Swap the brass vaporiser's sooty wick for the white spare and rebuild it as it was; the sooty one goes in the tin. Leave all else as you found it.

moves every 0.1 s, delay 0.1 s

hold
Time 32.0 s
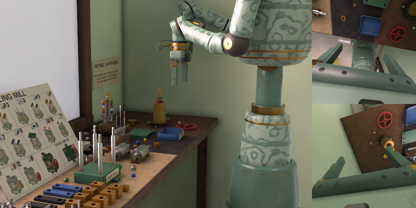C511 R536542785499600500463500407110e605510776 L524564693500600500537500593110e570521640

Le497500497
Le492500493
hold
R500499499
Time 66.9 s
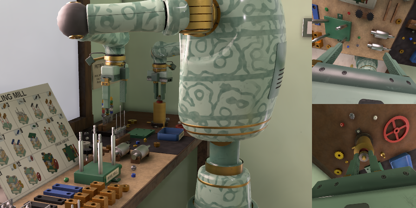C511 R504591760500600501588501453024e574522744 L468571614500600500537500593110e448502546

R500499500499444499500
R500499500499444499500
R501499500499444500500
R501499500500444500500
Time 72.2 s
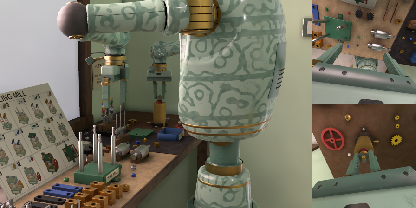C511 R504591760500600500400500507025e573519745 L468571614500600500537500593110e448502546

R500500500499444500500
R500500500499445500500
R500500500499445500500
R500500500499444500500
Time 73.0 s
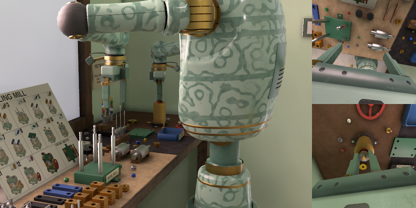C511 R504590760500600501503501400025e574521744 L468571614500600500537500593110e448502546

R500500500499444500500
R501500500499444500500
R501500500499445500500
R501500500499445499500
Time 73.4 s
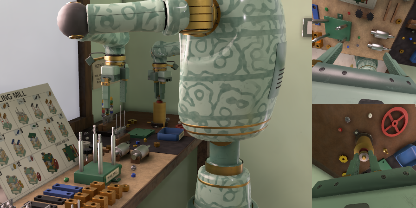C511 R504590760500600501577501436025e574522744 L468571614500600500537500593110e448502546

R500500500499444499500
R500500500499444499500
R501500500499444499500
R501500500499444500500
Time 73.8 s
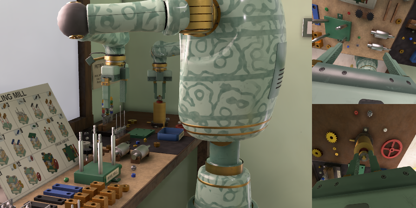C511 R504590760500600500599500514025e574523744 L469571614500600500537500593110e448502546

R501500500499445500500
R500500500500445500500
R500500500499445500500
R500500500499444500500
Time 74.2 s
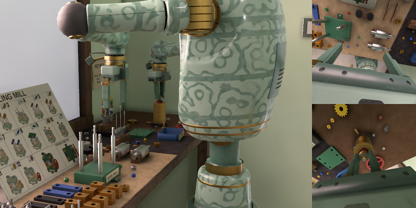C511 R504590760500600500556500583025e574524743 L468571614500600500537500593110e448502546

R500500500499448500510
R501500500500468500509
R500500499500489500500
R500499499
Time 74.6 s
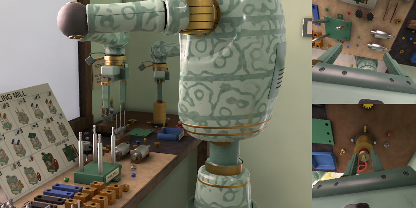C511 R504591760500600501500499600034e574525743 L468571614500600500537500593110e448502546

hold
hold
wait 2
R500499500500523500500
R500500500500546500500
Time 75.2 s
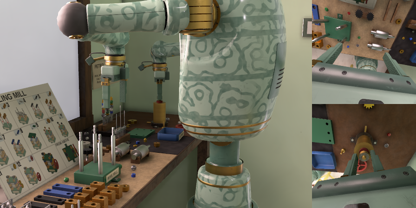C511 R504590760500600500504500600034e574525743 L468571614500600500537500593110e448502546

R500500500501555500500
R501500500501555500500
R501499499501555500500
R500499499501556500500
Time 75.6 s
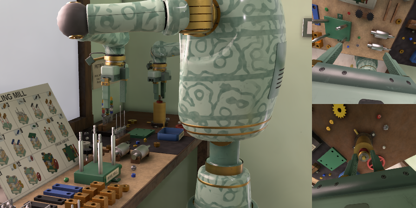C511 R504591760500600500575500566034e574524743 L468571614500600500537500593110e448502546

R500499500500556500500
R500500500500555500500
R501500500501555500500
R501499500501556500500
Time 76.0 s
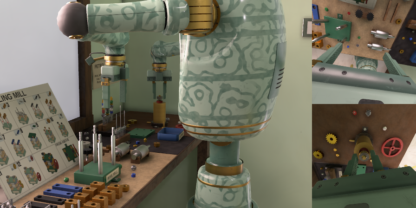C511 R504591760500600500599500488034e574523744 L468571614500600500537500593110e448502546

R500499500501556500500
R500499500500555500500
R500500500500555500500
R500500500500556500500
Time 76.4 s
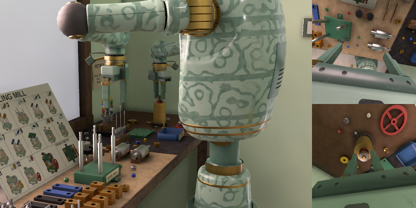C511 R504590760500600500558500418034e574522744 L468571614500600500537500593110e448502546

R500500499501555500500
R501499499501555500500
R501499500500556500500
R500499500500556500500
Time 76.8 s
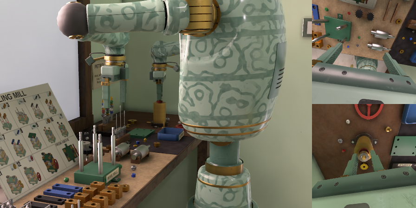C511 R504590760500600501478501402034e574521745 L468571614500600500537500593110e448502546

R500500500500555500500
R500500499500555500500
R500499500501556500500
R501499500501556500500
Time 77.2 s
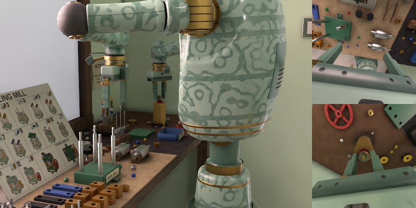C511 R504590760500600500413500451034e574520745 L468571614500600500537500593110e448502546

R501500500500555500500
R500500500500555500500
R500499499501556500500
R500499499501552500466
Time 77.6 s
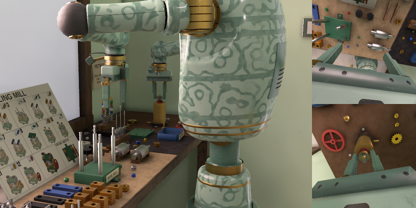C511 R504591760500600500405500532034e573519745 L468571614500600500537500593110e448502546

R500499500500532500500
R500500500500511500500
R500500500500502500500
hold
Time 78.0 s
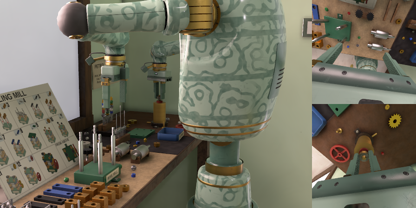C511 R504590760500600500425500566025e573519745 L468571614500600500537500593110e448502546

hold
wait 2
R501500500500476500500
R501500500500453500500
R500500500499445500500
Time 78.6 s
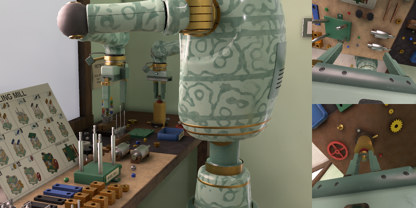C511 R504590760500600500411500546025e573519745 L468571614500600500537500593110e448502546

R500500500499445500500
R500500500499445500500
R500500500499444500500
R500500500499444500500
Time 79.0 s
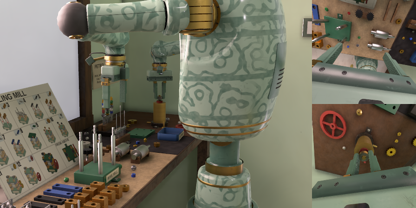C511 R504590760500600500406500466025e574520745 L468571614500600500537500593110e448502546

R500500500499445500500
R500500500499445500500
R500500500499444500500
R500500500499444500500
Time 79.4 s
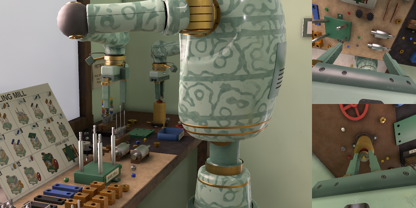C511 R504590760500600500463500407025e574521745 L468571614500600500537500593110e448502546

R500500500499445500500e500498500
R500500500499445500500
R500500500499444500500
R500500500499444500500
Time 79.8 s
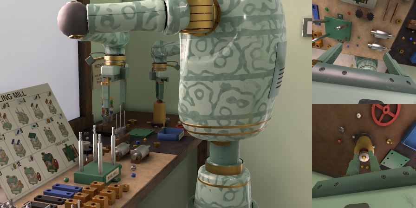C511 R504590760500600501544501410025e574521744 L469571614500600500537500593110e448502546

R500500500499444500500
R500500499499445499500
R500500499499445499500
R500500499499444499500
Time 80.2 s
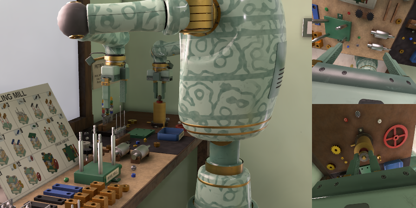C511 R504590760500600501596500472025e574522744 L469571614500600500537500593110e448502546

R501500500499444499500
R501500500499445499500
R501500500499445499500
R501500500499444500500
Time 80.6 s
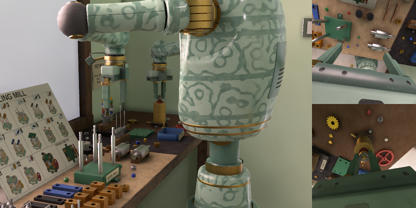C511 R504590760500600500585500553025e574523744 L468571614500600500537500593110e448502546

R501500500499444500500
R500500499500445500500
R500499499500448500500
R500498500499467500500
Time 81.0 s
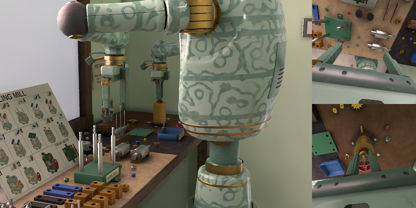C511 R504590760500600501518499598025e574524743 L468571614500600500537500593110e448502546

hold
R500498500
hold
hold
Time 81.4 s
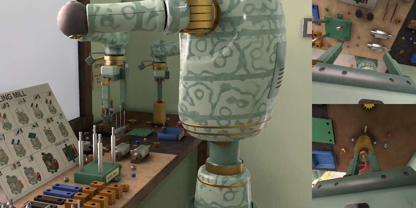C511 R504590760500600500499500600025e574524743 L468571614500600500537500593110e448502546

hold
R501492499
R501484500
R501478500
R503477501500502500500
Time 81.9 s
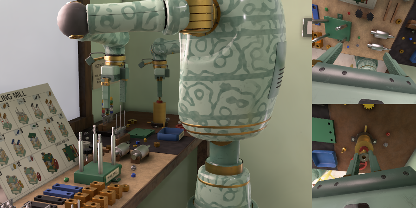C511 R504586760500600500499500600025e575522744 L468571614500600500537500593110e448502546

R509485504500506500500
R516496508500511500500
R526509512500519500500
R534517515500525500500
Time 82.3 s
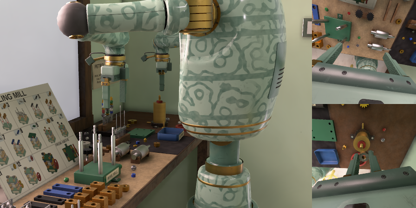C511 R508580762500600500508500600025e578517745 L468571614500600500537500593110e448502546

R539521518501528500500
R541522519501529500500
R542522519500530500500
R542523519500530500500
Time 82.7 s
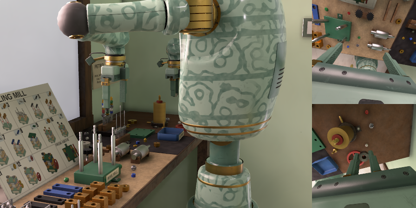C511 R524589769500600500548500588025e588510745 L468571614500600500537500593110e448502546

R540526518500528500500
R537531517501525500500
R529537514501520500500
R521542509500515500500
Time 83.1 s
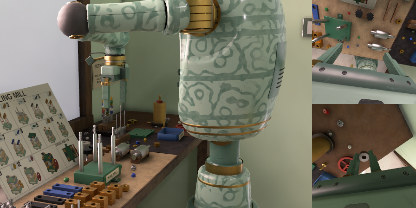C511 R541601777500600500580500560025e592506745 L468571614500600500537500593110e448502546

R512539505500509500500
R505533501
R501521499
R500511499501500500517
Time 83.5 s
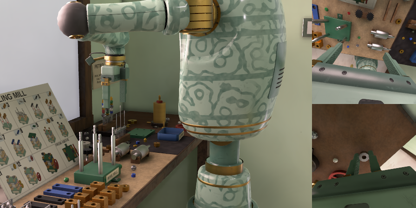C511 R547618780500600499588501548025e590518743 L468571614500600500537500593110e448502546

R500504500
hold
hold
hold
hold
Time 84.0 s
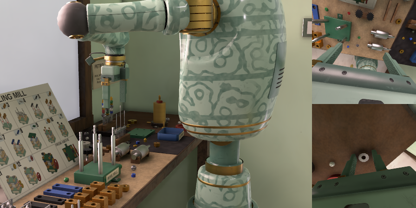C511 R548621780500600500588500547042e589520742 L468571614500600500537500593110e448502546

R500491500
R499481500500500500503
R496466499
R492455496
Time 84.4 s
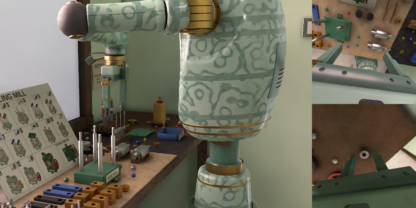C511 R547616780500600500588500548045e590517743 L468571614500600500537500593110e448502546

R482453491
R471458486
R462466482
R457472479
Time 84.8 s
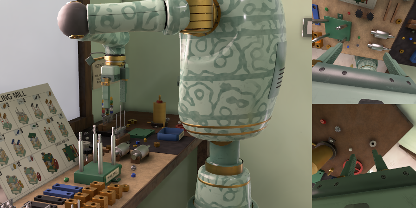C511 R538597776500600501588500547045e592505745 L468571614500600500537500593110e448502546

R455475479
R455476479
R456477479
R458478480
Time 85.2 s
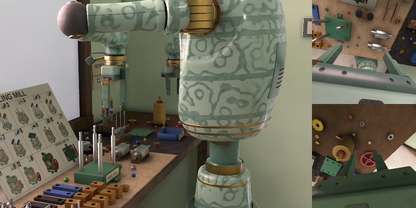C511 R518586766500600500588500547045e587512745 L468571614500600500537500593110e448502546

R466485484
R476494488
R487504493
R495510497
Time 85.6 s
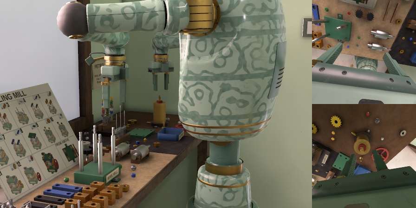C511 R505581760500600500588500547045e577519745 L468571614500600500537500593110e448502546

R499508498
hold
hold
hold
R500504500
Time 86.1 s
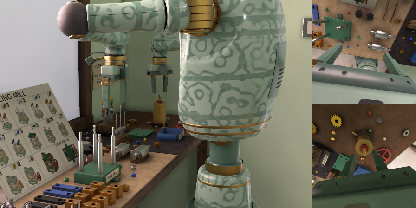C511 R504583760500600500588500547045e575521744 L468571614500600500537500593110e448502546

R500510501
R500518500
R500522500500500500500
R501519500
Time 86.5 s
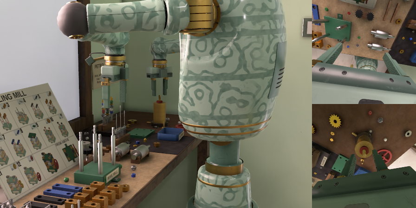C511 R504588760500600500588500548045e574523744 L468571614500600500537500593110e448502546

R501513500
hold
hold
hold
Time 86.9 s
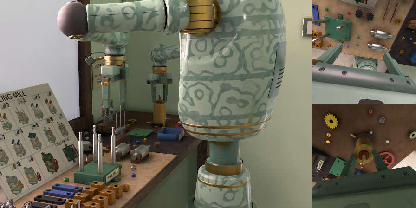C511 R504594760500600500588500547045e574526743 L468571614500600500537500593110e448502546

R500500499500500500476
hold
hold
hold
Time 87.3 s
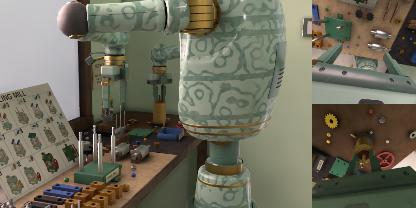C511 R504594760500600500588500547027e574526743 L468571614500600500537500593110e448502546

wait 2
R500491500
R500482500
R501472501
R502467500
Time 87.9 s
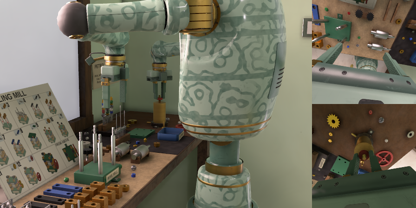C511 R504589760500600500588500547027e574524743 L468571614500600500537500593110e448502546

R506476501
R512491502
R523507504
R533519506
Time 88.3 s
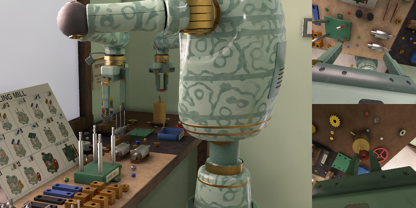C511 R508581761500600500588500547027e578519745 L468571614500600500537500593110e448502546

R540526506
R544529507
R543532507
R540535507
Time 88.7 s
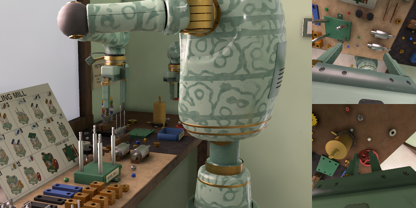C511 R526593764500600500588500547027e589511745 L468571614500600500537500593110e448502546

R533541505
R525545504
R515543502
R507537500
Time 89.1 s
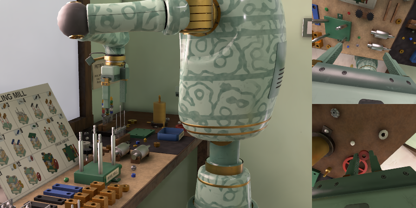C511 R538612766500600499588500547027e592512744 L468571614500600500537500593110e448502546

R502524500e495517497
R500513500501500500517e495508499
hold
R500501499500500500500
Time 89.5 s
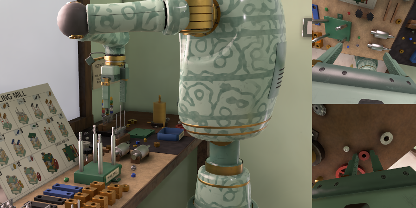C511 R539621766500600500588500548044e590520742 L468571614500600500537500593110e448502546

hold
hold
R500499500
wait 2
R500492500500500500534
R499482500
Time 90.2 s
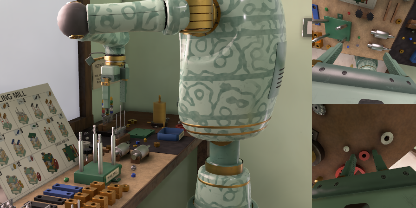C511 R539621766500600500588500547044e590520742 L468571614500600500537500593110e448502546

R493469499
R485460497
R478456496
R473456496
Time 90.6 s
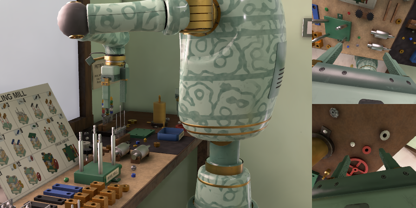C511 R536609765500600500588500547078e591512744 L469571614500600500537500593110e448502546

R471456495
R471456495
R472457495
R472461495
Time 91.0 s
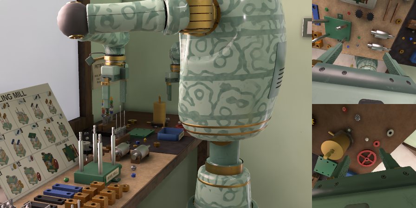C511 R524590763500600500588500547078e589509745 L468571614500600500537500593110e448502546

R471472495
R471485495
R472500495
R475513495
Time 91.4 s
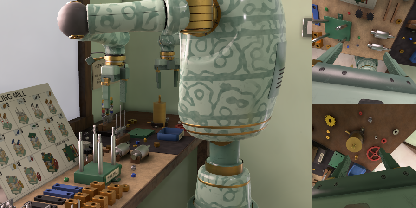C511 R512577761500600500588500547078e582514746 L468571614500600500537500593110e448502546

R484526497
R494536499
R500543499
R501544499
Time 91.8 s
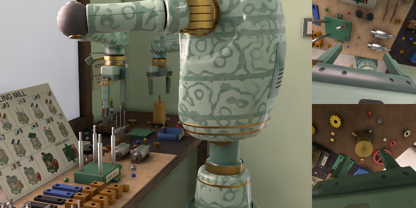C511 R504587760500600500588500547078e574523744 L468571614500600500537500593110e448502546

R501534499
R501521500
R501510500
hold
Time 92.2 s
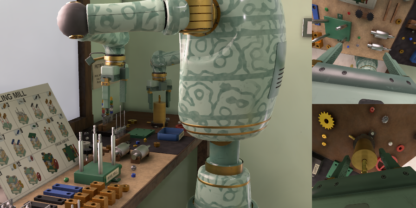C511 R504602760500600500588500547078e572530741 L468571614500600500537500593110e448502546

hold
R500499500500500500472
hold
hold
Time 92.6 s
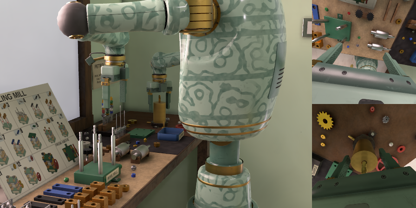C511 R504603760500600500588500548066e572530741 L468571614500600500537500593110e448502546

hold
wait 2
R500492500
R500482500
R500468500
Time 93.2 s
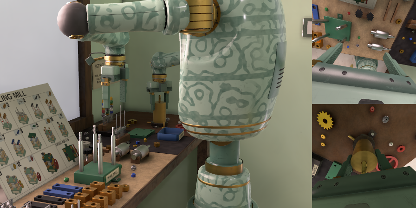C511 R504602760500600500588500548058e572530741 L468571614500600500537500593110e448502546

R500456500
R500451500
R500450500
R500452500
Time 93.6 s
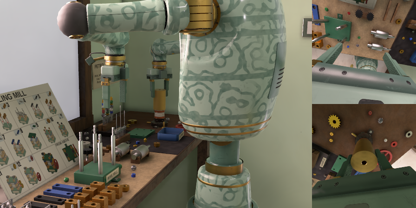C511 R504586760500600500588500547058e574522744 L468571614500600500537500593110e448502546

R499456500
R496468498
R492482495
R485499489
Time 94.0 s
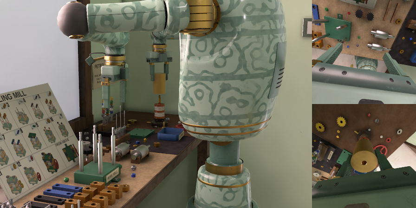C511 R504568760500600500588500547058e575516746 L468571614500600500537500593110e448502546

R478512484
R471522480
R467528478
R470535479
